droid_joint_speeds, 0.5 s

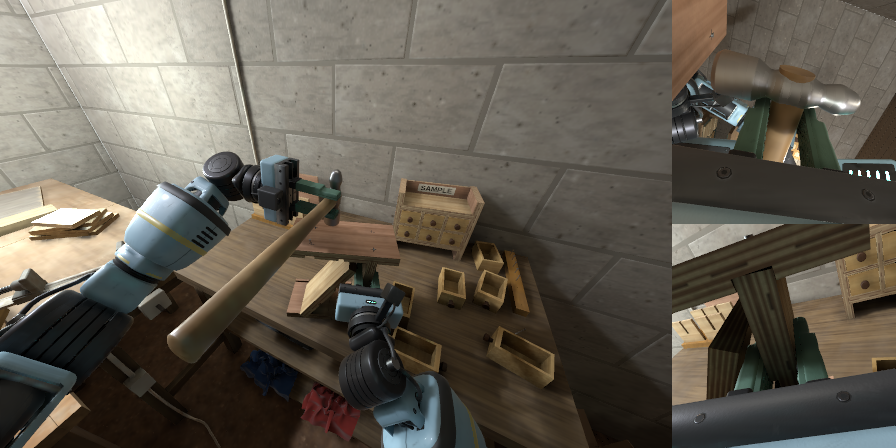R joints 43 9 -46 121 -52 -70 -121, 542 -97 978, 99 -14 -1, -15 -98 -13, 18. L joints 97 16 -47 69 136 -80 -149, 530 -23 1146, -42 -90 -8, 3 -11 99, 25. Torso joints 408. Base. Head -4 35. Camera 201 -6 1332, 82 -6 -57, -7 -100 0

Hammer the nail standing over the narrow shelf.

[0.01, 0.01, 0.04, -0.02, 0.03, 0.05, 0.06, 1.00, 0.00, 0.00, 0.00, 0.00, 0.00, 0.00, 0.00, 1.00, 0.000, 0.000, 0.000, 0.000, 0.00, 0.00]
